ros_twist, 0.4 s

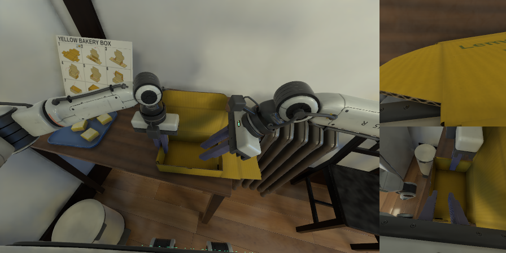R 380 -31 890, 6 58 -82, 100 -10 1, 30. L 425 116 820, 0 0 -100, -5 -100 0, 9. Base. Head 3 49. Camera 148 4 1267, 66 3 -75, 5 -100 0

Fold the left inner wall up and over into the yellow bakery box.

right_twist: {linear: {x: -0.006, y: 0.215, z: -0.015}, angular: {x: 0.69, y: -0.09, z: -0.23}}
right_gripper: {position: 0.001}
left_twist: {linear: {x: 0.000, y: 0.000, z: 0.000}, angular: {x: 0.00, y: 0.00, z: 0.00}}
left_gripper: {position: 0.009}
cmd_vel: {linear: {x: 0.000, y: 0.000}, angular: {z: 0.000}}
head: {pan: 0.00, tilt: 0.00}
